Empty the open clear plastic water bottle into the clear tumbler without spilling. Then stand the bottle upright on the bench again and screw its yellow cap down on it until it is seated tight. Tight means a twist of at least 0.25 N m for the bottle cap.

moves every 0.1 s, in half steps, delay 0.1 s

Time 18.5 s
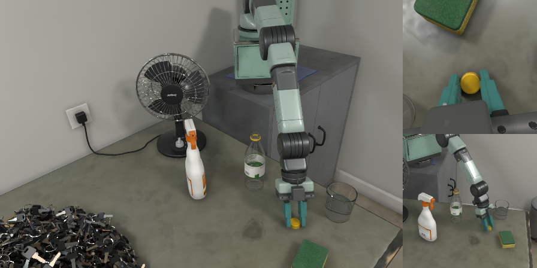C534 R554679394501592460400500499030e552574481

R501476506499498502500
R502452511499494502500
R504426528500486500500
R505416546501480498500
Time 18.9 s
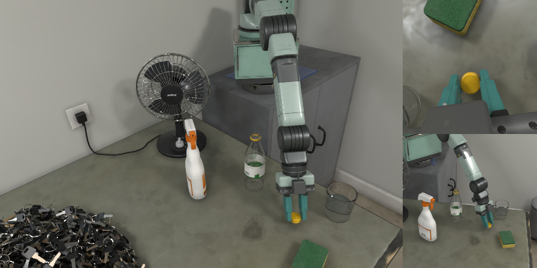C534 R554671397502591459400500494030e551560479

R506406559501472498500
R505406566503466500500
R500408567503460500500
R493408567503456500500
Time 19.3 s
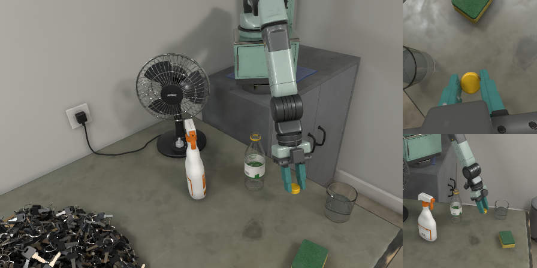C534 R555652409511591461404500472030e541534482

R479408564508450503500
R472412561512446507500
R455416561517440510500
R443424563520438513500
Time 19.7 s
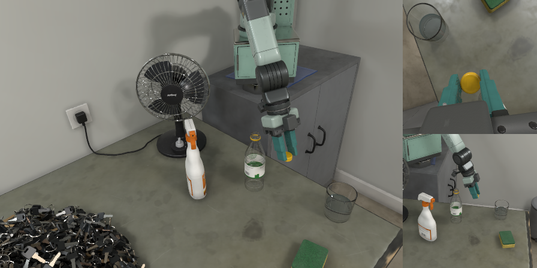C534 R549633422519594474421499438030e524518492

R435436561518438516500
R431446559515440516500
R444472548509452512500
R456490535505466506500
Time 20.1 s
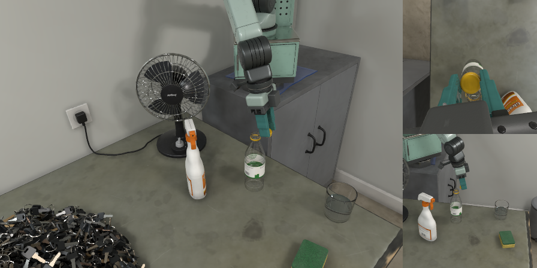C534 R536623434517598490452500412030e514512500

R477502518503482502500
R491502506
R500500500
hold
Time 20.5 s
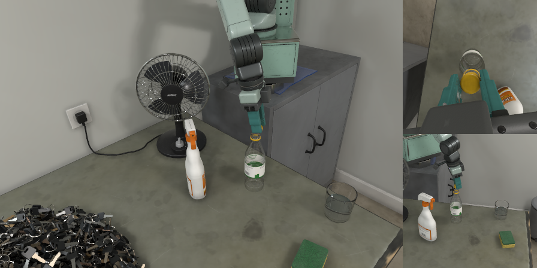C534 R533623436516598493459500409030e511512501

R500502500
R500508500
R499516502
R497516500
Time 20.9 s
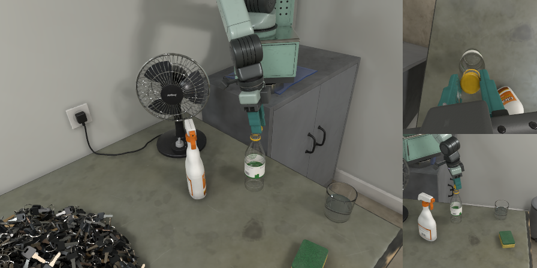C534 R533624436516598493459500409030e511513501

R497514500
hold
R497502500
R496500502498500496500
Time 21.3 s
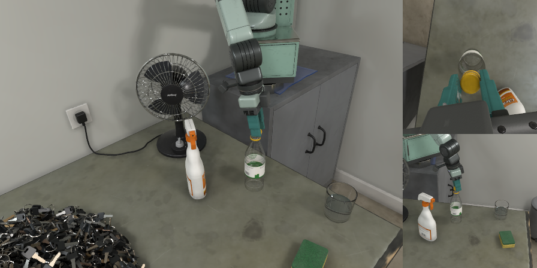C534 R533626436516598493459500409030e511514500

R495502504496500489500
R496502502492500481500
R497502500488500476500
R499502502489500474500
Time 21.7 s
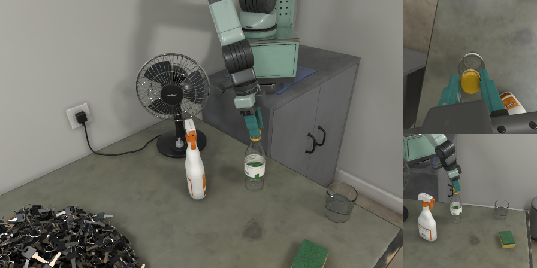C534 R532626437527596488459500409030e503517504

R500502500490500477500
R500502500494500485500
hold
hold
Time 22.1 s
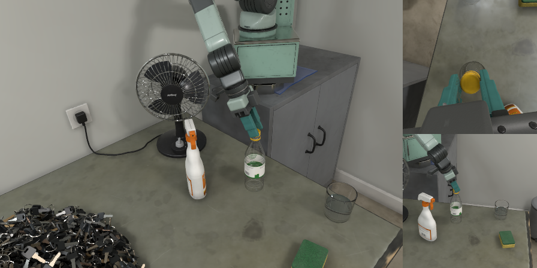C534 R532627437538591484459500409030e495522508

hold
hold
hold
R501504498
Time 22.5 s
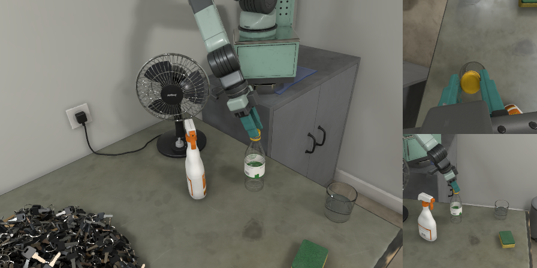C534 R532627437537591484459500409030e495522508

R501506498500500500520
R500506500
R500502500
hold
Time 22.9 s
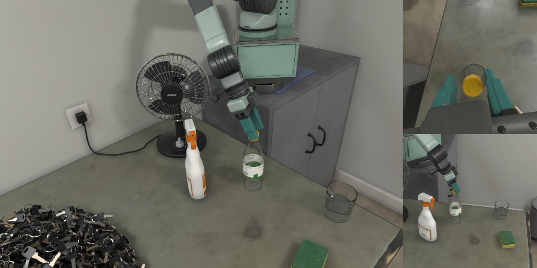C534 R532628437537591484459500409050e495522508

R500500500500496503500
R499502502501482516500
R498506503504464531500
R498508503508444546500
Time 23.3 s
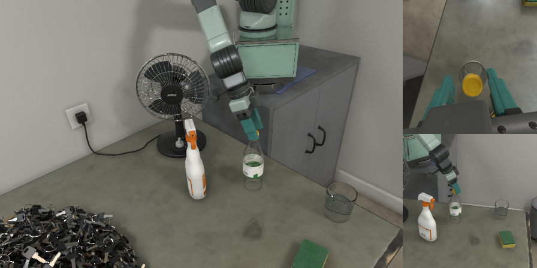C534 R532628437529595489471498404050e500520504

R495506504509426554500
R494506501504410545500
R494508501500402527500
R497510500499394512500
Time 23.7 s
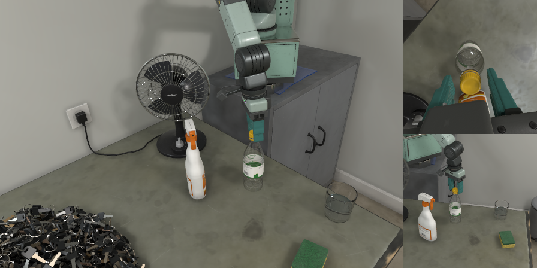C534 R530630438502600500531499405050e512518497

R501508498499392504500
R498508499499398502500
R500510500500402500500
R502508501500422500500
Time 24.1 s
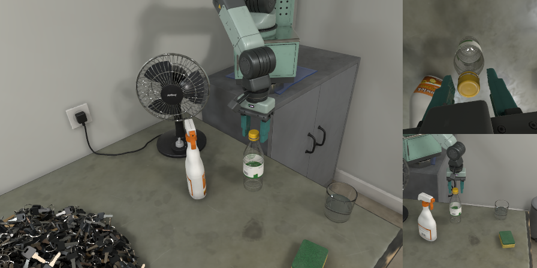C534 R531632437500600500587500451050e508523497

R500506500500442500460
R500500500500470500460
R500500500500490500460
R500500500500500500460
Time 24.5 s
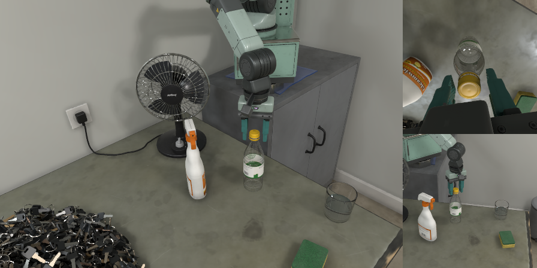C534 R531632437500600500597500476034e506525498

R500500500500500500466
hold
R500502500500502500500
R500508503500506500500
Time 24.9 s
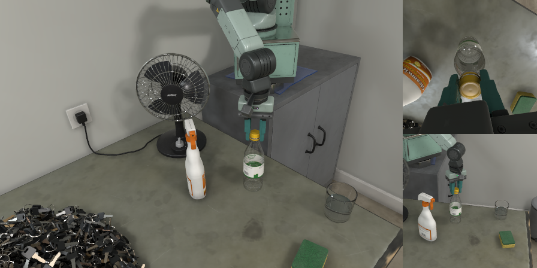C534 R531632437500600500597500476030e506525498

R502514504500518500500
R501518506500556500500e506502495
R501520506500594500500
R501522506501618498500
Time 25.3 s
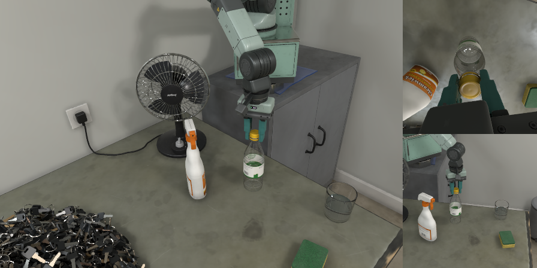C534 R531632438500600500582500443030e508523497

R502524507501622498500
R502524507500620500500
R502524507503620500500
R502526507503622500500
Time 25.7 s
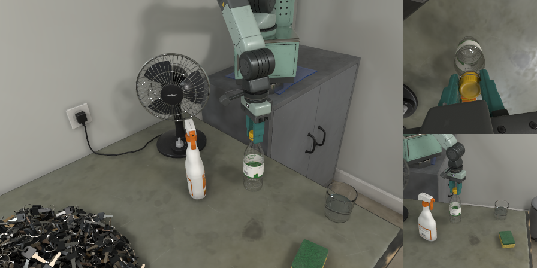C534 R530633438500600499511499401030e515518496

R502526507503620500500
R504526508503622500500
R504528508501622498500
R504528508501622498500
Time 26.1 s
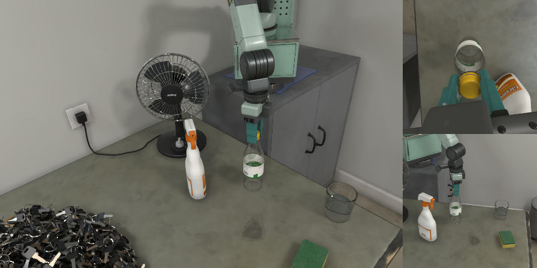C534 R530633437500600499433499426030e524515494

R504528508503622500500
R504530508503622500500
R504530508501624498500
R504530508501622498500
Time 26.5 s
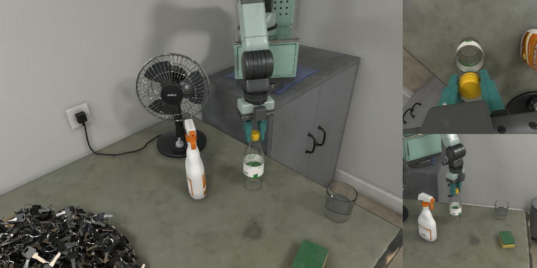C534 R530633437499600499400499503030e533513492

R506530509502620497500
R506530509504624498500
R506530509503618500500
R506530509503604500500
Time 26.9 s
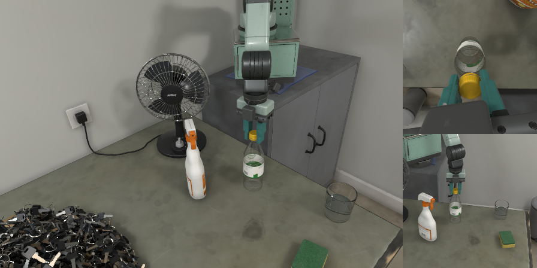C534 R530633437499600499435500576030e542513490

R504530508501584498500
R504528508501548498500
Re496516492
hold
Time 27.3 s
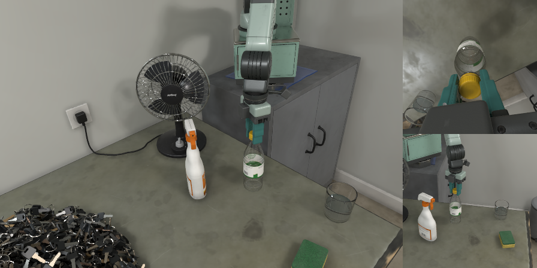C534 R530633438499600499468501595030e545513490

hold
hold
R506530509501512498500
R504532508501524498500
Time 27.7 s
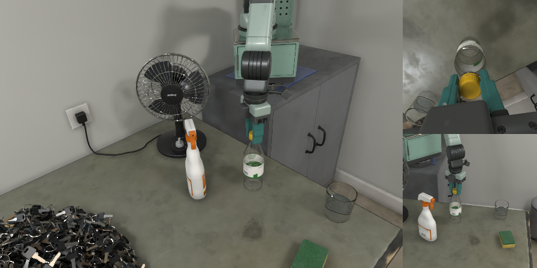C534 R530633438499600499471501596030e544513490

R504534508503530500500
R506534509503530500500
R506534509501530498500
R506534509501532498500
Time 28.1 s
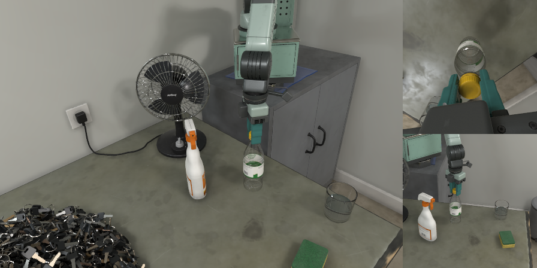C534 R530633438499600499491501600030e547514490

R504534508503532500500
R504534508503530500500
R504534508501524498500
R503534510501516498500
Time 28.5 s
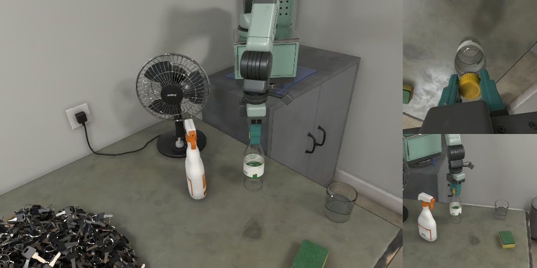C534 R530633438500600499510501600030e549514489

R503534510503514500500
R503534510503512500500
R503534510503512500500
R503534510503512500500
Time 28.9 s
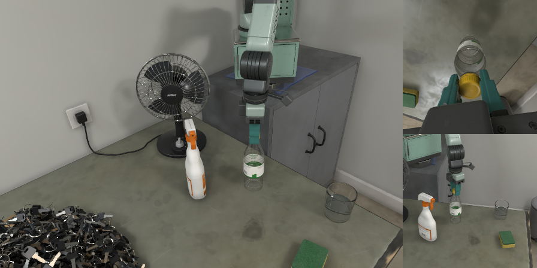C534 R530633438500600499517501599030e549514489

R500500500500500500500
R500500500500498500500
hold
hold
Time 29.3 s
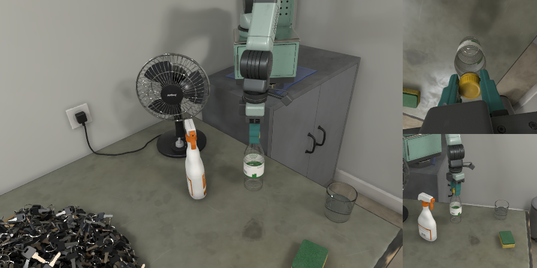C534 R530633438500600499518501598030e550514489

hold
hold
R500500500500500500521
hold
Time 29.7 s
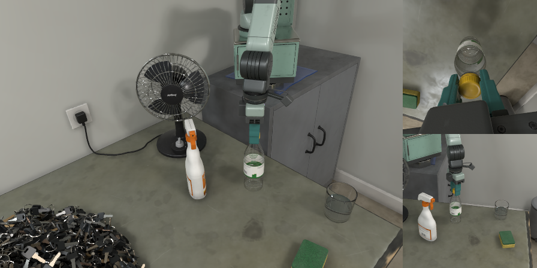C534 R530633438500600499518501598035e550514489

hold
R500502500
hold
R500488500
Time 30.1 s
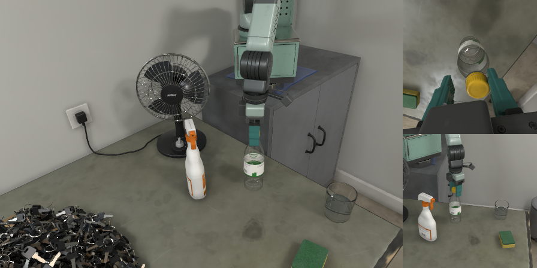C534 R530633438500600500518501598051e550514489

R500470500
R498444499
R500428500
R500420500
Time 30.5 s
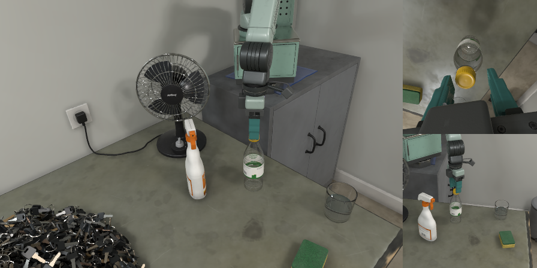C534 R530623438500600499518501598051e550508493

R500422500
R500436500
R501452498
R500472500
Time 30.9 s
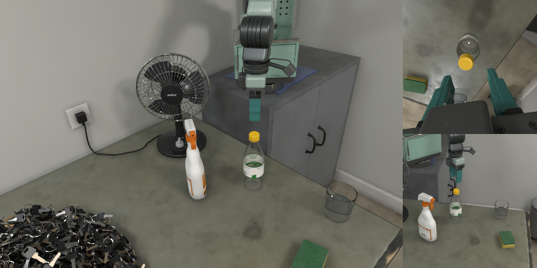C534 R530610438500600499518501598051e552500498

hold
hold
R500500500
hold
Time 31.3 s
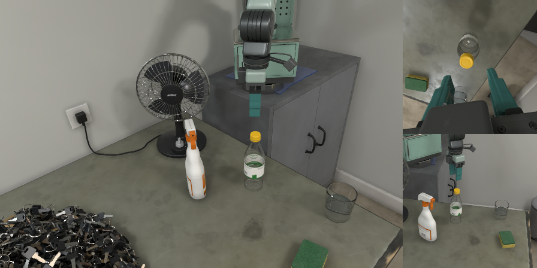C534 R530608438500600499518501598051e552499499

hold
hold
hold
hold
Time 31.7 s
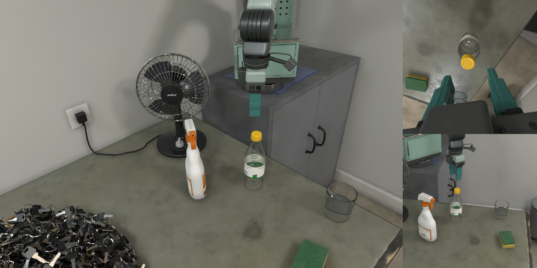C534 R530608438500600499518501598051e552499499

hold
hold
hold
hold
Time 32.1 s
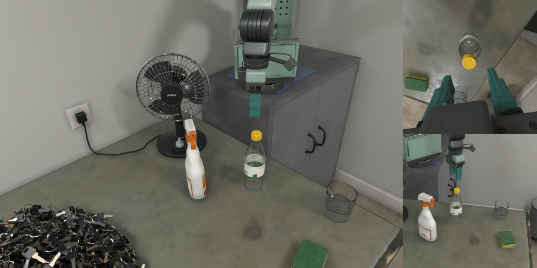C534 R530608438500600499518501598051e552499499

hold
hold
hold
hold
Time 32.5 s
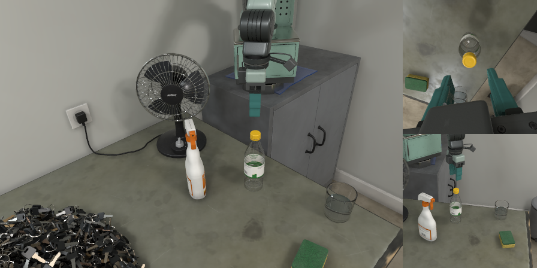C534 R530608438500600499518501598051e552499499

hold
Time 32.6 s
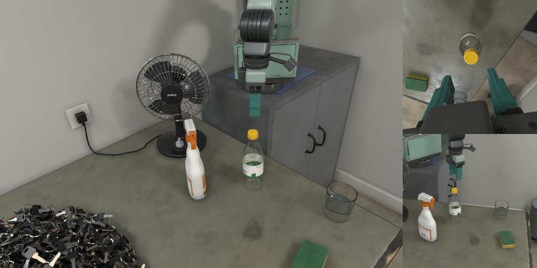C534 R530608438500600499518501598051e552499499

hold
hold
hold
hold
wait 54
done
